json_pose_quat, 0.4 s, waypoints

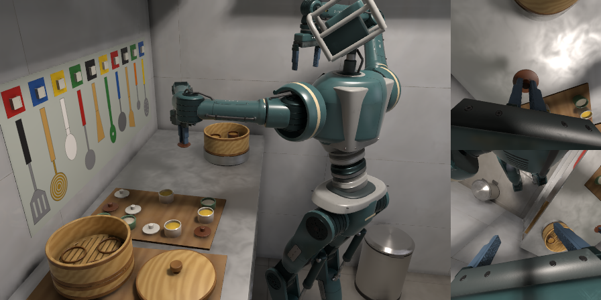R 277 -79 450, 0 0 -100, 0 100 0, 110. L 515 344 157, -1 0 -100, -99 -11 1, 15. Base. Camera -638 1001 711, 73 -55 -41, -60 -80 1
{"right": {"position": [0.277, -0.079, 0.450], "rotation": [0.001, -0.001, -1.000, 0.000], "gripper": 0.110}, "left": {"position": [0.515, 0.344, 0.157], "rotation": [0.003, 0.745, -0.667, -0.005], "gripper": 0.015}, "base": [0.000, 0.000, 0.000]}

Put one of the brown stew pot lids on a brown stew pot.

{"right": {"position": [0.277, -0.079, 0.451]}, "left": {"position": [0.567, 0.197, 0.176], "rotation": [-0.001, 0.745, -0.667, -0.005], "gripper": 0.009}}
